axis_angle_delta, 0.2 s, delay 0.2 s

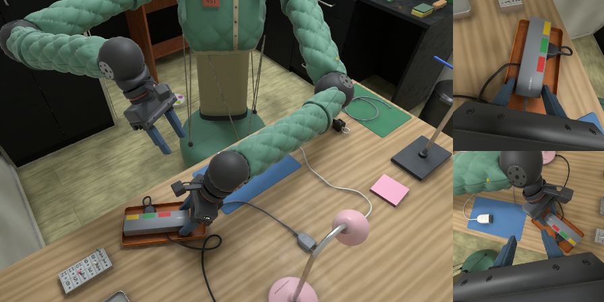R 862 -134 201, 24 40 -88, 86 -51 0, 50. L 964 -119 23, 4 -53 -85, -100 -7 0, 55. Camera 1399 -25 749, -67 2 -74, 3 100 0

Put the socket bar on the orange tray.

right position: 0.0 0.0 0.0
left position: 0.1 0.6 1.7; rotation: 0.99 0.11 -0.01 0.6; gripper: 6.1
